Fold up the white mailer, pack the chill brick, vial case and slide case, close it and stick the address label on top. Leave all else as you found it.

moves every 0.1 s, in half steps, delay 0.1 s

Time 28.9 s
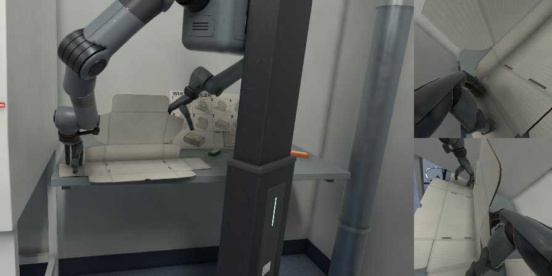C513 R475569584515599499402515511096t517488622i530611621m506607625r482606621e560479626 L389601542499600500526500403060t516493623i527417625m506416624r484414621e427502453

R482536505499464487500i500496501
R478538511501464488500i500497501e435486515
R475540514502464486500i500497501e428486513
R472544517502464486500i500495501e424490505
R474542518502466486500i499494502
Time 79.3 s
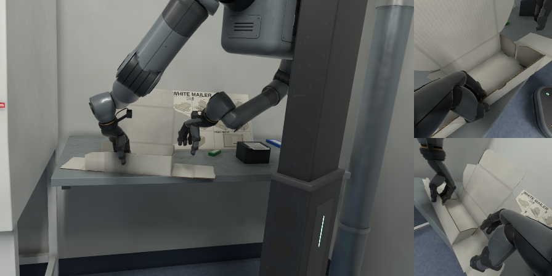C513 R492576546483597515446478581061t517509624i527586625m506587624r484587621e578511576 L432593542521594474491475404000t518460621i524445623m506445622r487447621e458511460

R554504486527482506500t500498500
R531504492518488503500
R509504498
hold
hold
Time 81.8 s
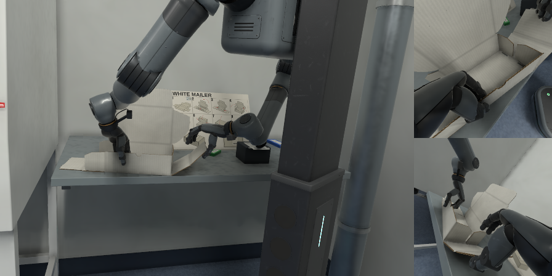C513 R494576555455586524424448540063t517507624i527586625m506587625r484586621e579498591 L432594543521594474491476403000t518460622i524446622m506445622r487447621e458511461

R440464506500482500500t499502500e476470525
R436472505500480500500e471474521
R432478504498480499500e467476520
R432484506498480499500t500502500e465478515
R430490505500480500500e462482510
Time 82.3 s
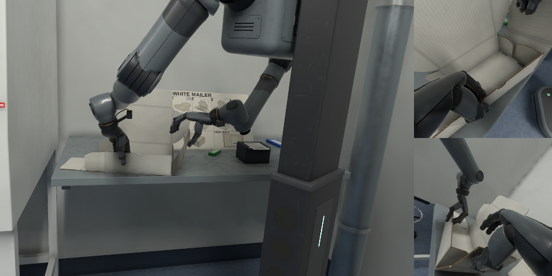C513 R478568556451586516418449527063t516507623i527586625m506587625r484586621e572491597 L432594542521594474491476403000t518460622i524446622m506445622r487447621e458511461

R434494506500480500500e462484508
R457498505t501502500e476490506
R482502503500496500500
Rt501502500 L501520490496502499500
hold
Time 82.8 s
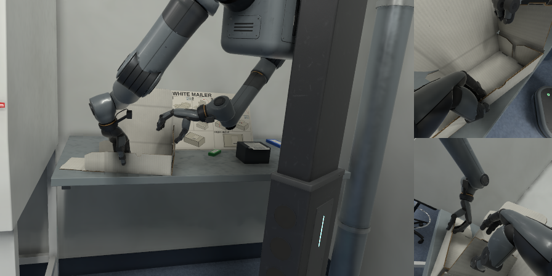C513 R469567556450586511416449519062t516508623i527586625m506587625r484586621e566489598 L432594542521594474491476403000t518460622i524446622m506445622r487447621e458511460

R498502501
R493502502500498500500t501502500r500498500
R476500506499484504500i500499500m500498500r500499500
R458502509500472508500t500501500i500497500m500497500r500498500
R458508509501474511500t500504500i500498500m500499500r500495500
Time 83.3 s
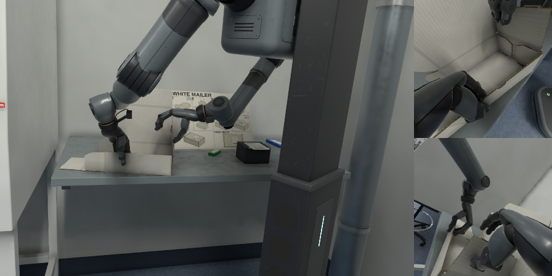C513 R465567557446584506417446510061t517508623i527585625m506585625r484585621e564487599 L432594542521594474490476403000t518460622i524446622m506445622r487448621e458511461

R470514504501482511500t500508500i500497500m500499500
R481516501500488508500t500510500i500497500m500499500r500496500
R487516501500494506500t500511500i500496500m500498500r500498500
R491514502t500511500i500496500m500497500r500497500
R493514502499498502500t500511499i500495499m500496499r500497500
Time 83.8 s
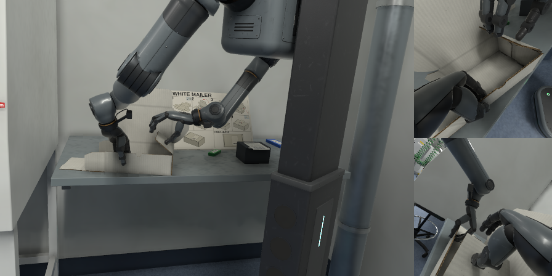C513 R461570557440580501420440501050t517515624i527580625m506583625r484580621e560488597 L432594542521594474490476403000t518460622i524446622m506445622r487448621e458511460

R493514502t500510499i500494500m500495500r500496500
R494514500500500500500t500510498i500493499m500495499r500495500
R496512499t501510499i499493500m500494500r500495500
R498510501499500498500t501510498i500493499m500494499r500495500
R498510501499500496500t501509498i500494499m500494499r500495500
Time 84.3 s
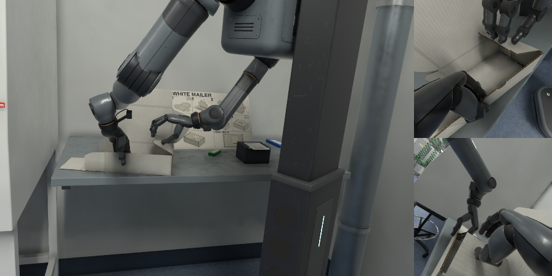C513 R461573556441581500419441501026t517530622i526570624m506575624r485573621e559489596 L432594542521594474490476403000t518460622i524446622m506445622r487448621e458511460

R499510502500500494500t501509498i500494499m500494499r500495500
R499510502500500494500t500507499i500495500m500495500r500496500
R499508502500500494500t501507499i500495499m500495500r500496500
R499508502500500494500t501507499i500494499m500496500r500496500
R499508502500500494500m500496500r500496500
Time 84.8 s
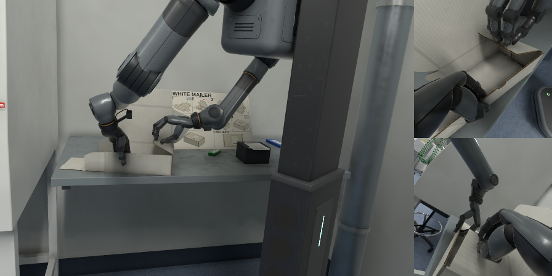C513 R462574557445584500416445501007t518541620i525561622m506567623r486566621e560488597 L432594542521594474490476403000t518460622i524446622m506445622r487448621e458511460

R500508500500500492500t500507498i500494499m500495499r500496500e493494502
R498506499501500488500t500504499r500496500
R494506500500500477500t500508497i500494499m500495499
R492504500501500467500t500505498i500496499m500497500
R492502500502500465500t501509496i499493498m500496499
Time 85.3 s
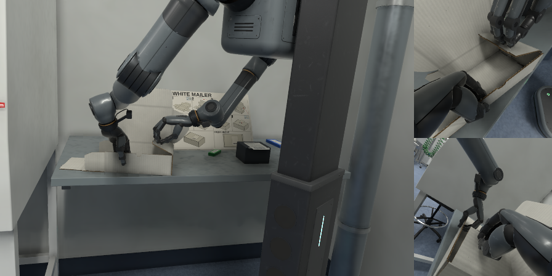C513 R463576556460592500408460501000t518547618i524557622m506560622r486561621e558485598 L432594542521594474490476403000t518460622i524446622m506445622r487448621e458511460

R494504498500500469500t502509497i499492498m500497500
R498504499499500475500t501503499i500495499m500499500
R499502502500500479500t500490504i500503501m500504502r500503500
R501502502500500484500t499481505i501508502m500508502r500505500
R501502502501500488500t499484504i501507502m500505502r500503500
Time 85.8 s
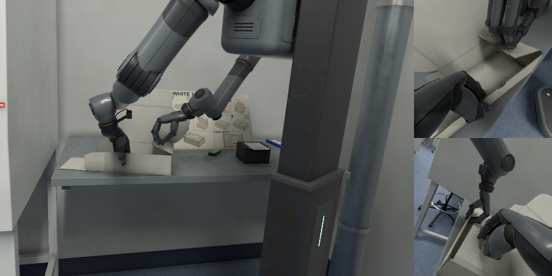C513 R464576556480598500402480501000t518543620i524558623m506560623r486562621e551478600 L432594542521594474490476403000t518460622i524446622m506445622r487448621e458511460

R503502503500500494500t499485502i501512501m500507501r499506500
R504504501t500495500i501508501m500502500r500501500
R504504501t500493500i501513501m500506500r499506500
R502504501t500498500i501508501m500502500r500502500
R501504502t500492500i501513500m500507500r499507500
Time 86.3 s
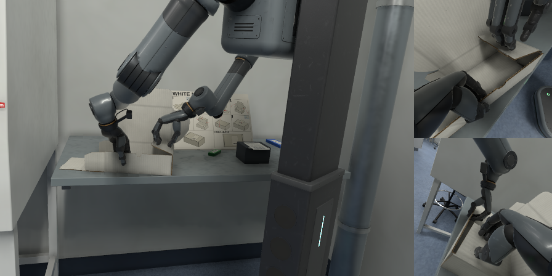C513 R466576556483599500401483501029t517525623i526571625m506569624r485569621e550476601 L432594542521594474490476403000t518460622i524446622m506445622r487448621e458511460

R503504503t500497500i501507500m500503500r500503500
R504504501499500502500t500492500i501511499m500507500r499507500
R502506501i501508500e502504499
Rm500504500
R498502501m500502500
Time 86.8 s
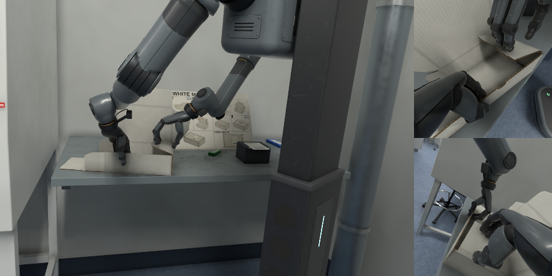C513 R467577556482598500402482501046t517517623i527583624m506577624r485577621e551476601 L432594542521594474490476403000t518460622i524446622m506445622r487448621e458510461

Ri500501500
Ri500499500
Rt500497500i500501500m500503500r500503500
R499504502i500500501
R502504501500500500500t500496500i500501500m500504500r500504500
R504506501t500496500i500502500m500504500r500504500
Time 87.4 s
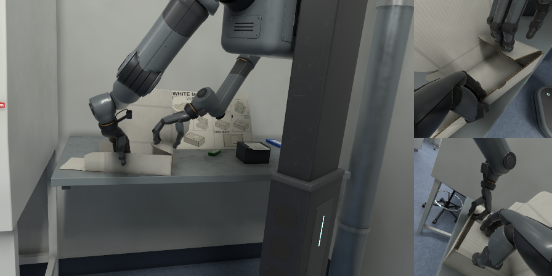C513 R468577556482598500402482501052t516514623i527584625m506580624r484580621e552476601 L432594542521594474490476403000t518460622i524446622m506445622r487448621e458510461

R504506501r500504500
R503504503500500500500t500495500i500503500m500505500r500505500
R503504503499500502500t500497500i500501500m500503500r500503500
R503506503t500494500i500504500m500505500r500505500
R505506504t500498500i500502500m500502500r500502500
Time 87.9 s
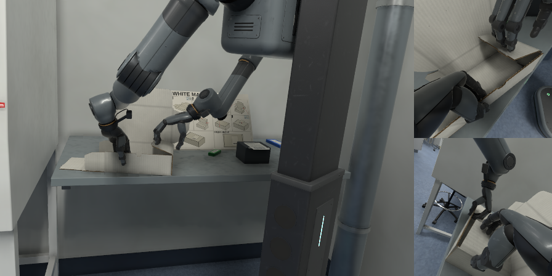C513 R470577556481598500402481500062t516508623i527588625m506586624r484586621e554478601 L432594542521594474490476403000t518460622i524446622m506445622r487448621e458510461

R504504501501500502500t500494500i501506500m500506500r499506500
R504506501501500504500t500498500i500502500m500502500r500502500
R504510501499502512500t501494500i501506500m500506500r499506500
R504514501499502518500t501498500i500503500m500502500r500502500e534534491
R503518503501500527500t500496500i500505500m500504500r500504500e535542485
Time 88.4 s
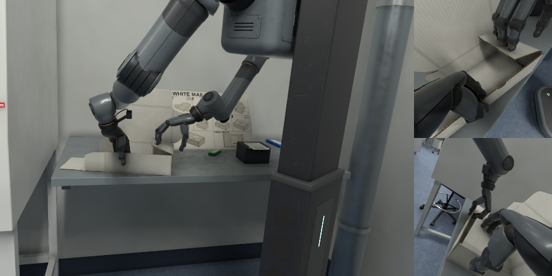C513 R471578556474597500403474501075t517502623i528595625m506592624r483592621e560482600 L432594542521594474490476403000t518460622i524446622m506445622r487448621e458510461

R499520502500500529500t500500501i500497500m500501500r500499500
R498518501498500522500i500496500m500500501
R493512502499500512500t500504500i500497500m500497500
R489508501500500506500i500495500m500495500r500497500
R489506501501500504500i499495500m500495500r500496500
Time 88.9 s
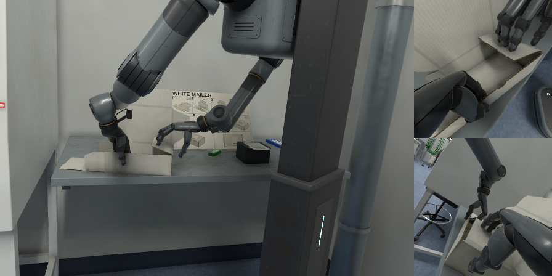C513 R471581556456590500410456501073t517503624i528593625m506592624r483592621e564489597 L432594542521594474490476403000t518460622i524446622m506445622r487448621e458510461

R491506502499500502500t500504500i499495500m500495500r500496500
R491506502i500498500m500499500r501494500
R489508501499500498500t500514500i500493500m500496500
R489508501500500492500t501520499i499489500m500494500r500495500
R487512501500500479500t502528496i499484499m500490499
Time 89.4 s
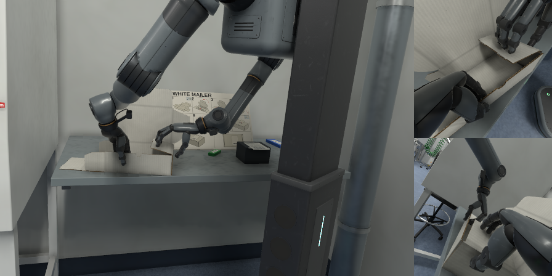C513 R469582556455589500411455501057t517512624i527585625m506587624r484585621e562490596 L432594542521594474490476403000t518460622i524446622m506445622r487448621e458510461

R485514500501500467500t502524495i499486499m500490499r500496500
R481514501501500461500i499488498m500491499r500496500e452472507
R479516500501500461500t501516497r501494500e432460506
R481520501501500461500t501510499i500498500m500498501e421454501
R485526502500500463500t500496501i500503501m500502501r500498500e415454491
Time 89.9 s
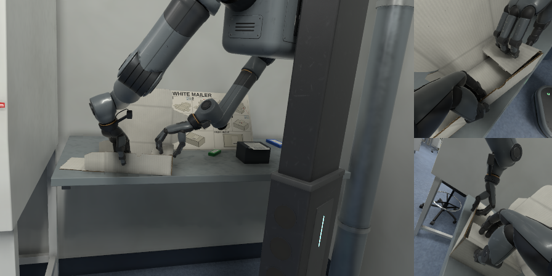C513 R470585556481598500402481501035t516522622i526571623m506575623r485579621e554485598 L432594542521594474491476404000t518460622i524446622m506445622r487447621e458511461

R489530503501498467500t501496501i501506502m500502502r500498500e424464483
R493528504501500473500t501502500i500501501m500500501r500497500e439472481
R501522502502500480500t501508499i500496499m500498500r501493500
R505516504500500485500i500495499
R505514504500500492500r500495500
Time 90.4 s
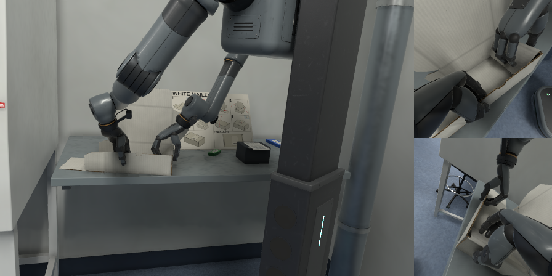C513 R469591556509600500400509501037t517521623i526572624m506575624r485573621e535475594 L432594542521594474491476403000t518460621i524445622m506445622r487447621e458510461

R503514503500500494500t500506500i500497500m500499500r500498499
R505514504500500494500i500497500m500498500r500498499
R505510504t500504500i500497500r500498499
R505508504t500504499i500496500m500497500r500499500
R505508504501500498500
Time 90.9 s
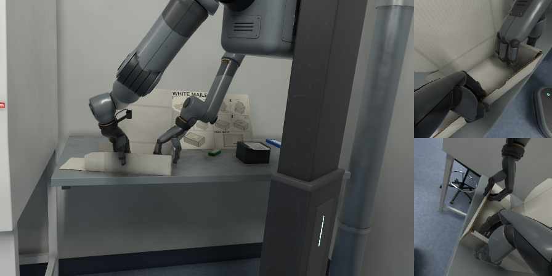C513 R471594557513599500401513500027t517527623i526569624m506573624r485569620e535475593 L432594542521594474490476403000t518460622i524445622m506445622r487447621e458510461

R505506504t500503500m500498500
R505504504t500502500m500498500
R508502502i500497499
R508500502i500496499
R505496504499500498500r500499500
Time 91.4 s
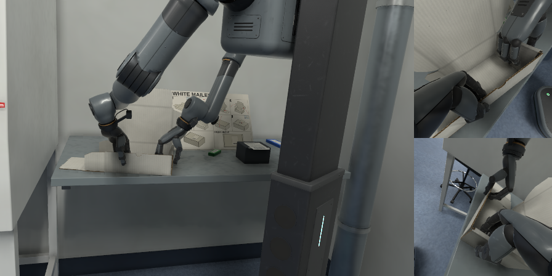C513 R472594557513599500401513500024t517530622i526570625m506572625r485571621e535475594 L432594542521594474490476403000t518460622i524446622m506445622r487448621e458510461

R505492504r500499500
L501514490
L501508490
L500508492
hold
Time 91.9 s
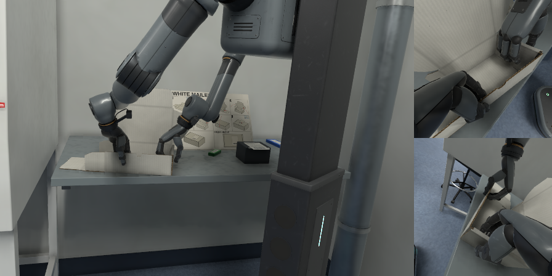C513 R473592557514599500401514500023t517530622i526569625m506571625r485571621e535473594 L432594542522594474490475404000t518460621i524445623m506445622r487447621e458511460

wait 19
Lm500505498r500500499
hold
hold
Lr500503499
hold
R499502502
R498502501
R498502501t500501500m500497500r500499500
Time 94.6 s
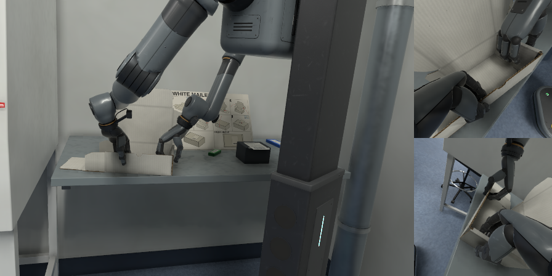C513 R472592557514599499401514500022t517530622i525568624m506570624r485570621e535473594 L432594542522594474490475404000t518460621i524445623m506445622r487448620e458511460

R498500501i500496500r500499500
Ri500496500
Rt500502499i500495499r500499500
R500502500t500504499i500495499m500497499r500499500
Rt500505499i500494499r500499500
Rt501506499m500497499r500498500
Ri499493498m500497499
Rt501508498m500496499
Rt501509498i499492498r500498499 Li499513495r500501500
Rt501510497i499492498m500496499
Rt501511497i499491498
Rt501512497i499490498m500495499
Rt501513496i499489497
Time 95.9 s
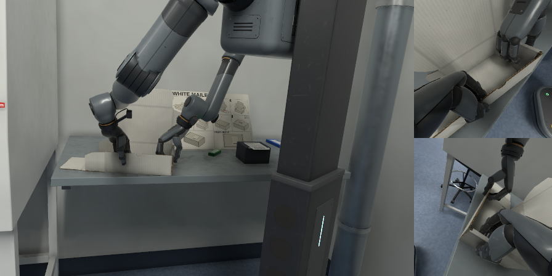C513 R472592557514599500401514500018t517532623i525566625m506568625r486568621e535473594 L432594542522594474490475404000t518460621i524445623m506445622r487447620e458511460

Rt502515496m500494499 Lr500499500
hold
Rt502517494i499488496m500494498 Lr500501500
hold
R500506500t502518493i499487496m500493497
R500514500t503519493i499486496r500498500
R500520500t503521493 Lr500499500
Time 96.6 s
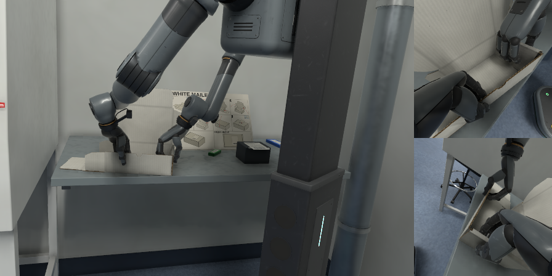C513 R472593557513599500401513500017t517532623i525564624m506567624r486567620e535474594 L432594542521594474490475404000t518460621i524445623m506445622r487447621e458511460

R502524501t503522492i499486496
R502524501t503523491i499486495m500493498r500497500
Li499513494m500506497r500502499
Rt503526490i499486495r500497499
R506522502
Rt504529489i499486496m500494499r500497499
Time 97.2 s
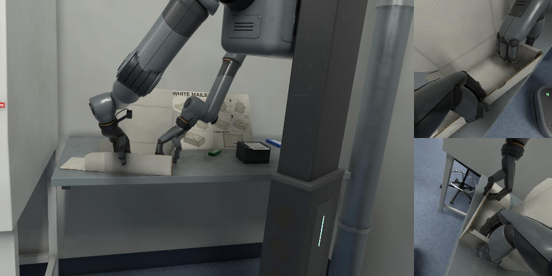C513 R471593557513599500401513500017t516530623i525562623m506565623r486564620e535475594 L432594542521594474490475404000t518460621i524445623m506445622r487447620e458511460

R506522502 L498508493
Rt504530488i499485495m500493498
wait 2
R506524502t504528490i499487496m500494499r500498500
R504528501t503521493i499491497m500496499r500499500
R502530501t502516495i499494498m500498500
R502530501t502513496i500496499m500499500
R501530502t502512498i500497500r500500501
R501524502t502511498i500497500m500499500
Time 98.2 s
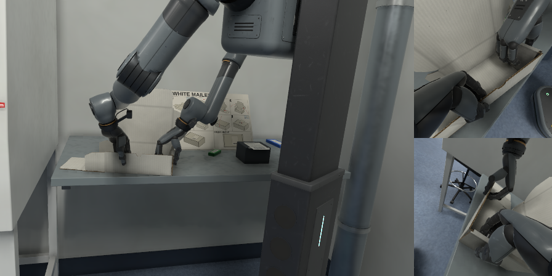C513 R471595557513599500401513500020t516527623i525562623m506565623r486564620e535477593 L432594542521594474490475404000t518460621i524445622m506445622r487447620e458511460

R502520501t502510498i500497500m500499501
Rt502510498i500497500m500500501
Rt501509498r500498499
hold
Rt501511498i500495499m500498500
Rt503521494i499490496m500495498
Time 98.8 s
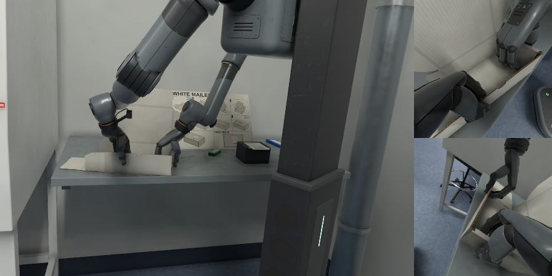C513 R470597557513599500401513500023t516526624i525564625m506566624r486565621e535478592 L432594542521594474490475404000t518460621i524445622m506445622r487447620e458511460

Rt504532489i499484494m500492497r500497499
Rt504534487i499483494m500491497
hold
Rr500497500
Rt505528489r500497500
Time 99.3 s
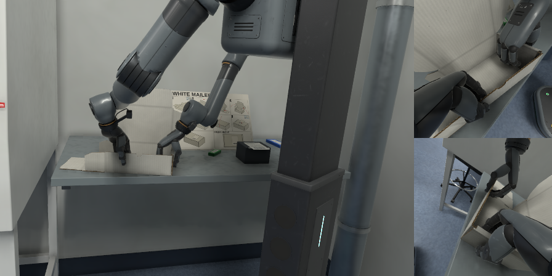C513 R472597557514599500401514500010t516533622i525559623m506561623r486563620e535478592 L432594542521594474490475404000t518460621i524445622m506445622r487447620e458511460

R494506500
Rt504522491r500498500
Rt504523491i499487496m500496499r500498500
hold
R492504500499500502500t504521492i499490496m500497499r500498499
R494502498500500515500t503515495i500494497m500499499r500499500
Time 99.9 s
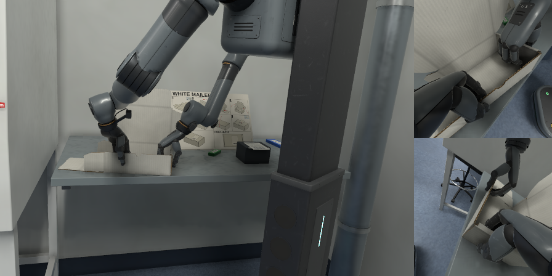C513 R472597557514599500401514500005t516536621i524556623m506559622r486560620e535478592 L432594542521594474491475404000t518460621i524445622m506445622r487447620e458510460

R499500498501500527500t503511497i500497498m500501500
R501498498499500533500t502508498i500498499m500502501r500501500
R502496501498500535500t502506499r500499500e589560500
R502492501498500535500t502504499i500498500m500502501r500499500 Lm500506497
R500492500498500535500t502503500i500499500r500499500
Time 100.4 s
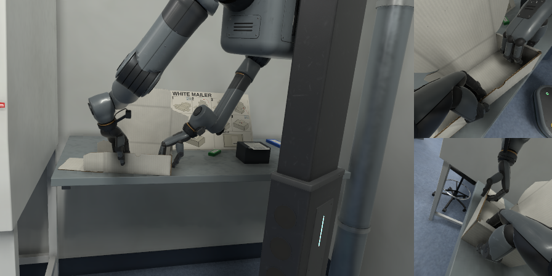C513 R472597557490599500401490500007t516535622i524557623m506560623r486561620e557492594 L431594542521594473491475404000t518460622i524445622m506445622r487447620e457511460

R502490501499502533500t501505499i500498500m500500501
R503490503501502534500i500499500e549530483
R505492504501500534500 L505508497
R504494501500500531500
R501494498498500520500
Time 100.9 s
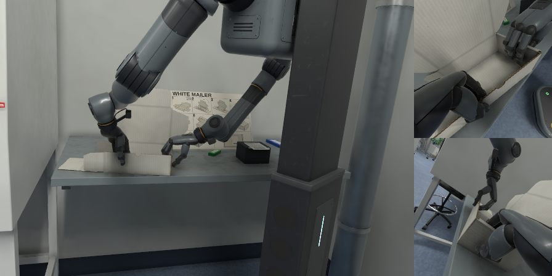C513 R473595558460592501408460501009t516533623i524557624m506561624r486561621e569500589 L432594542521594473491475404000t518460622i524445622m506445622r487447620e458511460

R499496498t500506499
hold
Rr500499500
Lt504476489m500507496r500500501
hold
R498500499t501509498i500498500r500498499
R498504499t501513496i500496499m500498499 Lr500497501
R498510499t501514496
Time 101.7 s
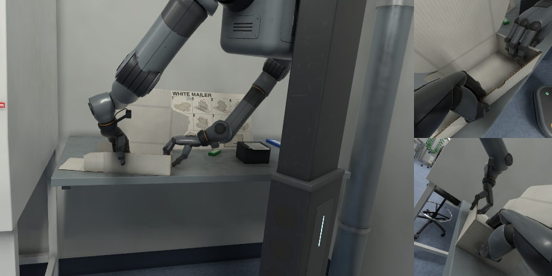C513 R473594557455589500411455501010t516532624i524557624m506561624r486561621e568500589 L432594542521594473490475404000t518460622i524445622m506445622r487447621e458511460

R498516499i500495498m500497499 Lr500499500
R498518501
R498522501t502513496 Lr500502499
R498528501
R498530501t503513497
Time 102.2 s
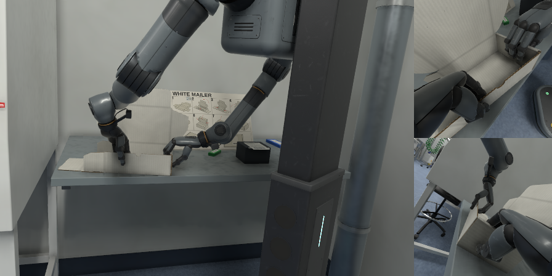C513 R473595557455589500411455501007t515534623i524557624m506559624r486562621e568501588 L432594541521594473491475404000t518460622i524445622m506446622r487446621e458511460

R498530501
R499530502
R499530502
R499532502
R499532502
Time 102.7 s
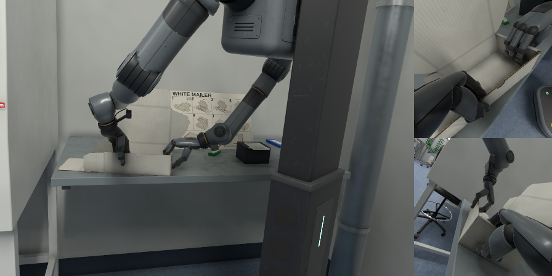C513 R473597557455589500411455502009t514534623i525558624m506559624r486562621e567501588 L432594541521594473491475404000t518460622i524445622m506446622r487447621e458511460

R499532502
hold
hold
R501526502 L502516501
R501524502t503511497i500494499r500499500 L502522501
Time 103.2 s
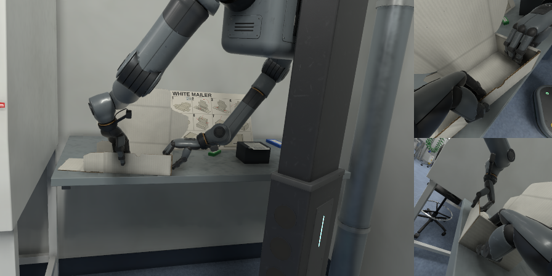C513 R472597557456590500410456502009t514533623i525559624m506558623r486561621e567501588 L432594541521594473491475404000t518460622i524445622m506446622r487447621e458511460

R499520502t501504499i500498500m500499500 L502522499
R499514502t500499500i500501500m500501500r500501500 Lt502475488i499511496m500502500r500501499
R499504502501498496500t500499500m500502500
R498492499501498490500t500501500i500499499m500501500
R496474499502500480500t501500500i500499500m500501500r500501500 L503520497r500502499
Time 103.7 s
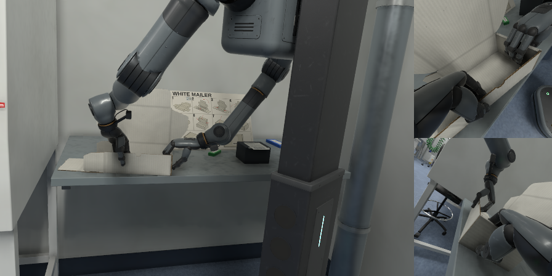C513 R473597557458591500409458501013t514531624i525561624m506560624r486562621e568501589 L432594542521594474491475404000t518461622i524446622m506447621r487448620e458511460

R494458498501498473500i500501500
R491450495500496471500t500496500i500503500m500504500r500503500e481452536
R491452493499496466500t500499500i500501500m500501500r500500499e440424550
R491456495500498463500t501496500i500504501m500505501r500503500
R494458498501498461500t502500500i500502501m500501501r500500501 L502518494
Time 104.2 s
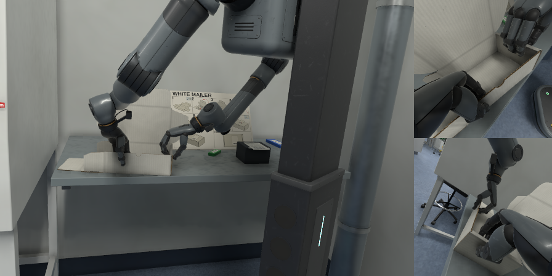C513 R472586556480598500402480499017t514529624i525562624m506562624r486564621e564491596 L432595542521594473491475404000t518461622i524446622m506447621r487449619e458510461

R494454498501498461500t502497500i500505501m500505501r500504501
R496454499501500461500m500504500
R496466501502500469500i500503500
R497484503
R498498501
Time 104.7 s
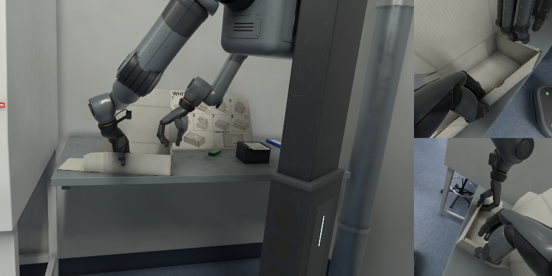C513 R472575555514599501401514498025t516526624i525567625m506568624r486568621e541464601 L432595542521594473490475404000t518461622i524446622m506447622r487449619e458511461

Ri500501500
hold
R503504503497510503500
R515504504494522507500
R528506510495532511500
